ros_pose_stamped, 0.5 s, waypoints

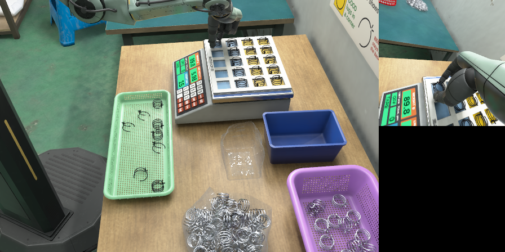R 408 -557 144, 2 19 -98, 100 -10 0, 15, tips 19 32 149, 20 80 150, 9 53 78, -13 51 69. Base. Camera -580 -956 822, 62 33 -71, 43 -90 -4
pose: {position: {x: 0.4081, y: -0.5567, z: 0.1438}, orientation: {x: -0.738, y: -0.668, z: -0.070, w: 0.063}}
gripper: {position: 0.0154}
thumb: {thumb_x: 0.0194, thumb_y: 0.0321, thumb_z: 0.1489}
index: {index_x: 0.0204, index_y: 0.0798, index_z: 0.1505}
middle: {middle_x: 0.0086, middle_y: 0.0533, middle_z: 0.0783}
ring: {ring_x: -0.0132, ring_y: 0.0513, ring_z: 0.0692}
base: {forward: 0.0000, left: 0.0000, turn_left: 0.000}

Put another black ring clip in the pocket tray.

pose: {position: {x: 0.4084, y: -0.5564, z: 0.1451}, orientation: {x: -0.741, y: -0.664, z: -0.070, w: 0.062}}
gripper: {position: 0.0202}
thumb: {thumb_x: 0.0193, thumb_y: 0.0286, thumb_z: 0.1489}
index: {index_x: 0.0194, index_y: 0.0832, index_z: 0.1504}
middle: {middle_x: 0.0086, middle_y: 0.0528, middle_z: 0.0798}
ring: {ring_x: -0.0132, ring_y: 0.0508, ring_z: 0.0712}
base: {forward: 0.0001, left: 0.0001, turn_left: 0.000}
